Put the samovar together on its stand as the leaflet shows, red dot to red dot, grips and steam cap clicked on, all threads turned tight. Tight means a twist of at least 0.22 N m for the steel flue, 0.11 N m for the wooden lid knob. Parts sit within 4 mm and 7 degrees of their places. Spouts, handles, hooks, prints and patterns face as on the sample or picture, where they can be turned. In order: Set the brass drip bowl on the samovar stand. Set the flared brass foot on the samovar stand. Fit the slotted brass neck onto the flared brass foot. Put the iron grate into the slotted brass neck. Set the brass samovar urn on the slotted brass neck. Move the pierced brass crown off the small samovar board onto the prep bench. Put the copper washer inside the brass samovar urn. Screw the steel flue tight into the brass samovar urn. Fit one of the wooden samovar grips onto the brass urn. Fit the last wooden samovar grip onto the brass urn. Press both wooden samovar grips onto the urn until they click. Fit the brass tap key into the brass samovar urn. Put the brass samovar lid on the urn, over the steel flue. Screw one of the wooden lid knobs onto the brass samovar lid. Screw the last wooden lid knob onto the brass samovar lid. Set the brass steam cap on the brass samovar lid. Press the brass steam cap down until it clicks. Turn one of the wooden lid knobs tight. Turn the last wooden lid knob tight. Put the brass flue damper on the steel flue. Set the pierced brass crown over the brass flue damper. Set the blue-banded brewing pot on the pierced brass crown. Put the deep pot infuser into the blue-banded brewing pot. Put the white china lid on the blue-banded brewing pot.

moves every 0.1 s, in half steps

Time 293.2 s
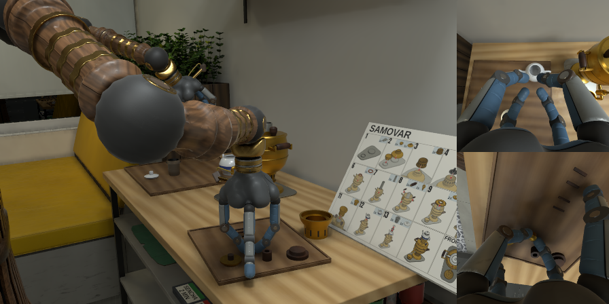C512 R508605476500600500600500493010t500486678i626500672m500515678r373500673e470517380 L480553642558576528580454460030t500525679i524500679m500475679r475500679e356469678

hold
hold
Ri496500502 L498498499
hold
hold
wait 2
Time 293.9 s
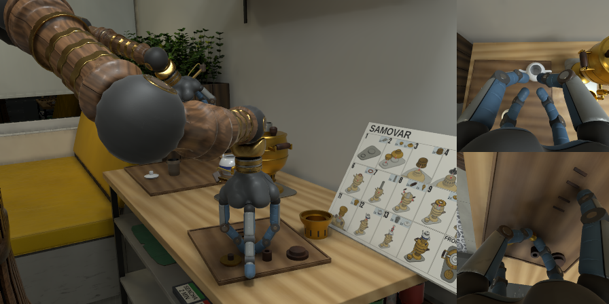C512 R508605476500600500600500493010t500486678i618500677m500515678r376500674e470517380 L480553642558577528580455460030t500525679i524500679m500475679r475500679e356469678

R500484498
R498464500
R497446507502504500500
R499432515502508500500
R503422528500510500500e536476520
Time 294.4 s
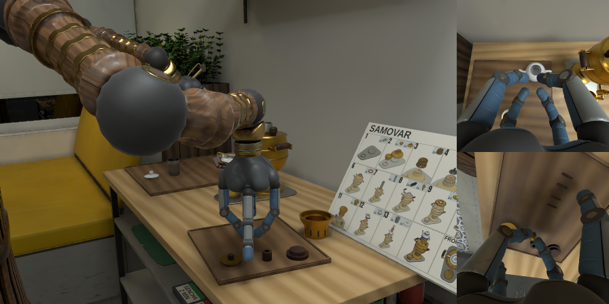C512 R509594477501600501599499490010t500486678i618500677m500515678r376500674e471514380 L480553642558577528580455460030t500525679i524500679m500475679r475500679e356469678

R505418546498512500500e551476535
R505422565498514500500e561484551
R505430575500516502500e564490563
R507440583500516502500e565494573
R509448588500516500500e565496583
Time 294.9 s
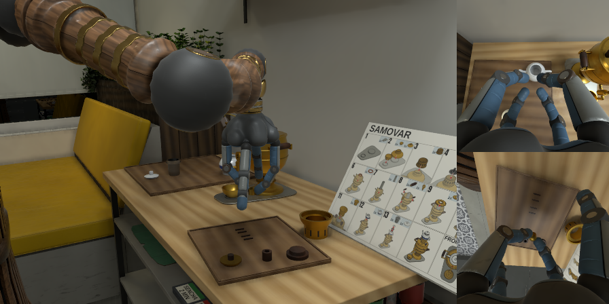C512 R511574495500600500597500476010t500486678i618500677m500515678r376500674e487509393 L480553642558577528580455460030t500525679i524500679m500475679r475500679e356469678

R507454591500518498500e562496588
R508458593500518500500e559492591
R508458593502518500500e553488592
R509460590502518500500e554462588
R509460590502518500500e554440588
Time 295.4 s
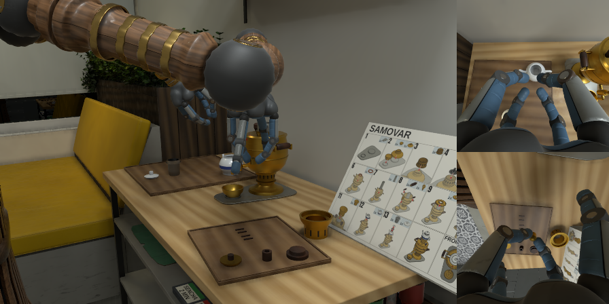C512 R514562521500600500591500459010t500486678i618500677m500515678r376500674e503504418 L480553642558577528580455460030t500525679i524500679m500475679r475500679e356469678

R510458592501518498500e544452592
R510456592501518498500e533474597
R509458590502518500500e526480594
R509458588502518500500e522476591
R509458588502518500500e517474597
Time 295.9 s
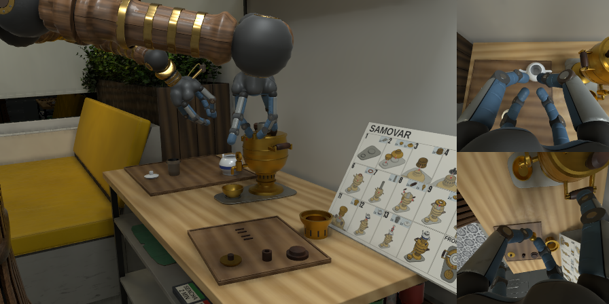C512 R517551547500600500582500443010t500486678i618500677m500515678r376500674e513494444 L480553643558577528580455460030t500525679i524500679m500475679r475500679e356469678

R509460590502516500500e512474594
R510462592501516498500
R510470592501514498500
R509482590502512500500
R508504578502512500500i499500500m501481488e492492580
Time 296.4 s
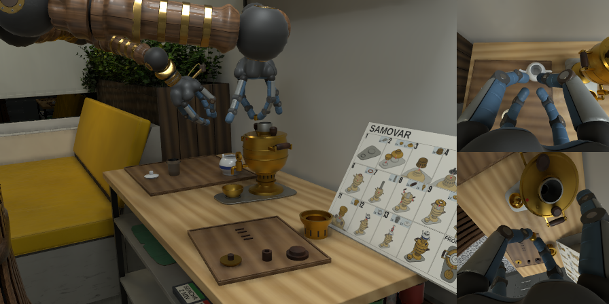C512 R520542573499600499573500432010t500486678i618500677m500515678r376500674e515488471 L480553643558577528580454460030t500525679i524500679m500475679r475500679e356468678

R506524562501510498500
R505538538501506498500
R502544518501504498500i499500500m499481488
R501536504
R500526498
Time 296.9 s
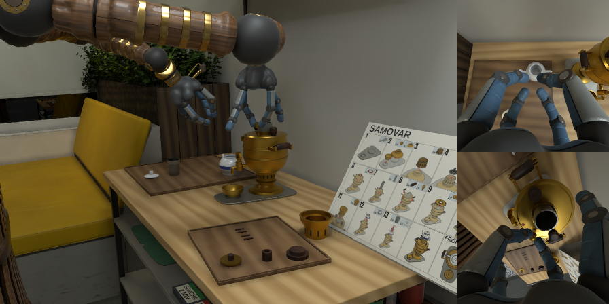C512 R522551584500600499569499427010t500486678i616500677m501515677r376500674e512491481 L480553643558577528580454460030t500525679i524500679m500475679r475500679e356468678

R499512496502500500500
R499502496
R499498496502500500500
hold
hold
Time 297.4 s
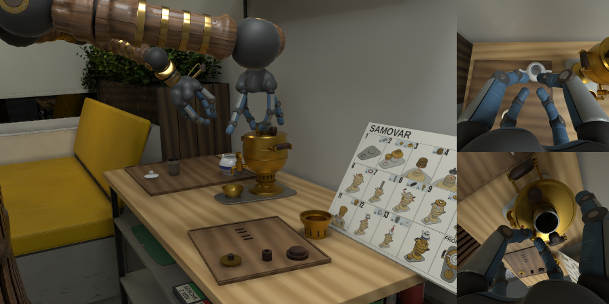C512 R522553584500600500569500427010t500485678i615500677m501515677r376500674e512492480 L479553643558577528580454460030t500525679i524500679m500475679r475500679e356468678

hold
hold
R499498496
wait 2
R501502496
R503508495
R501510496
R499510496e499500504
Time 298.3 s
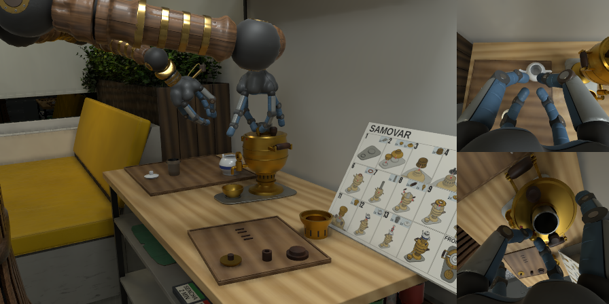C512 R522555584500600500568500427010t500486678i615500677m501515677r376500674e512493480 L480553643558577528580454460030t500525679i524500679m500475679r475500679e356468678

R499508496
R499506496
R498504499
hold
hold
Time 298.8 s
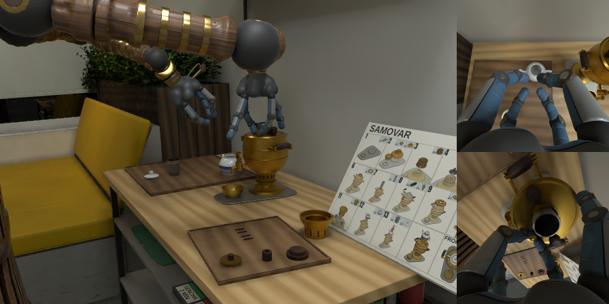C512 R522557584500600500569500427010t500485678i615500677m501515677r376500674e512493480 L480553643558577528580454460030t500525679i524500679m500475679r475500679e356468678

R499498496
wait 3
Rt500506497m499490495r497500498
R499496496t500499500m500499500r499500500
Rm500501500
R500496498t500499499m500502499
Rt500499499m500502499r500500501
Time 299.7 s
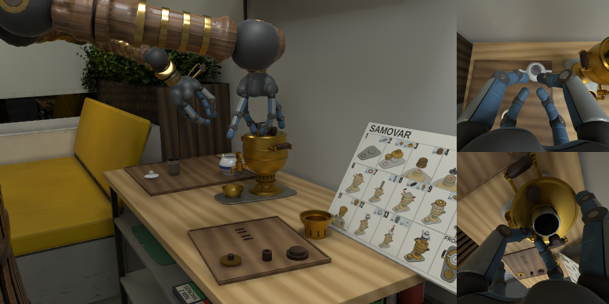C512 R522556584500600500569500427014t500483678i615500677m501517678r376500674e512493480 L480553643558577528580454460030t500525679i524500679m500475679r475500679e356468678

R497496497t500497500i502500499m500503500r500500501
R497486497t500497500i506500497r497500498
R499476496t500500501i530500481m499500501r478500484
R499476496t500503501m499497501r476500482
R501482496
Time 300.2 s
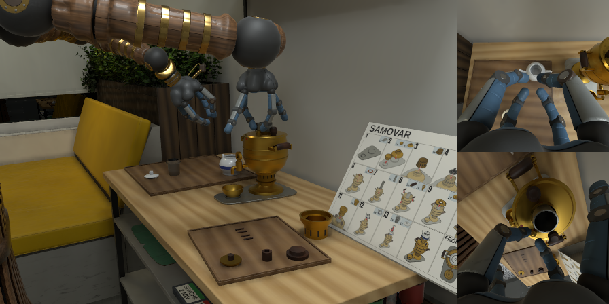C512 R522553584500600500569500427017t500482678i639500663m500519679r363500666e513492480 L480553643558577528580454460030t500525679i524500679m500475679r475500679e356468678

Rt500504500m500496500
R500496498t500505500i502500498m500495500
Rm500495500
Rt500505500m500495500
R499498496t500505500m500495500
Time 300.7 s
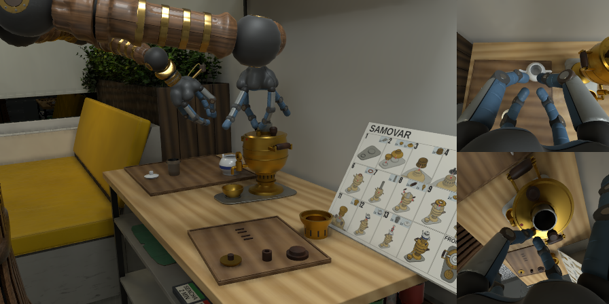C512 R522552584500600500569500427004t500488679i646500658m500512679r359500662e513491480 L480553643558577528580454460030t500525679i524500679m500475679r475500679e356468678

Rt500505500m500494500
Rt500501500m500498499
Rt500505497i498500502m500491495r497500497
Rt500511494i493500506m500484490r500500499
Rt500511494i492500506m500483491r506500505
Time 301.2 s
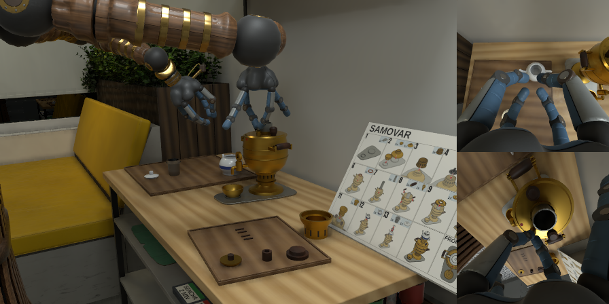C512 R523552584500600500569500427000t500493678i644500660m500508678r361500663e513491480 L480553643558577528580454460030t500525679i524500679m500475679r475500679e356468678

Rt500504498i492500506m500493497r510500507
R499504496t500502499i492500506m500496498r504500503
R499508496i492500505r499500499
R500508498i493500505m500496497r498500499
R500506498t500503498i497500502r498500498
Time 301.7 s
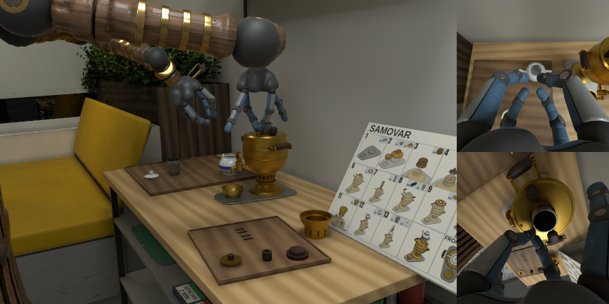C512 R523553584500600500569500427000t500492679i631500669m500508679r366500668e512492480 L480553643558577528580454460030t500525679i524500679m500475679r475500679e356468678

R498508499r499500499
R500510498t500505497i504500498m500492496r497500497
R500510498i505500496m500491495r499500499
R500512498i505500496r498500498
Ri504500497r498500499
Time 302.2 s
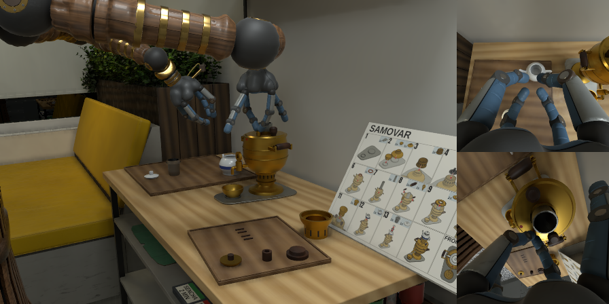C512 R523554584500600500569500427000t500493678i634500667m500509679r365500666e512493480 L479553643558577528580454460030t500525679i524500679m500475679r475500679e356469678

R499512496i504500498r497500498
hold
hold
R500514498i503500497m500490495
R500518498
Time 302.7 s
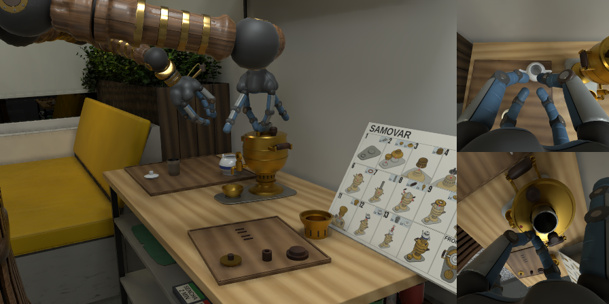C512 R523554584500600500569500427000t500493678i639500664m500509679r362500664e512493480 L479553643558577528580454460030t500525679i524500679m500475679r475500679e356469678

R500520498e499504502
hold
R501520498
hold
hold
R500514498
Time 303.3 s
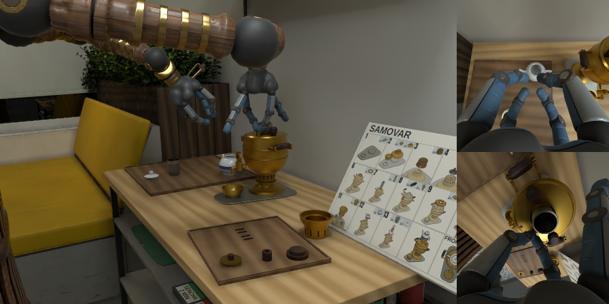C512 R523554584500600500569500427000t500493678i637500666m500509679r362500664e512492480 L479553643558577528580454460030t500525679i524500679m500475679r475500679e356469678

R499506496
R499500496t500505498i505500496
R499494494t500504498i504500497m500493496
R497490495t500501499i501500499m500498499
R497484497t500499500i499500501m500501500
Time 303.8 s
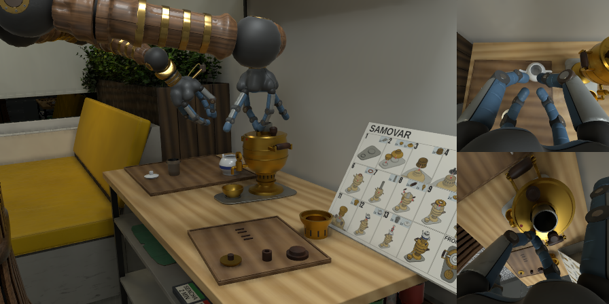C512 R522553584500600500569500427000t500493678i638500664m500508679r362500664e513492480 L480553643558577528580454460030t500525679i524500679m500475679r475500679e356469678

R497476497500498500500t500494500i501500499m500505500r497500498
R498470500498492500500t500497500i505500496m500503500r495500496
R499472515496478499500t500492501i506500495m500507500r495500495
R498478527492464500500t500488501i505500495m500511500r497500497e493464555
R496482536488452501500t500485500i503500497m500515500r495500496
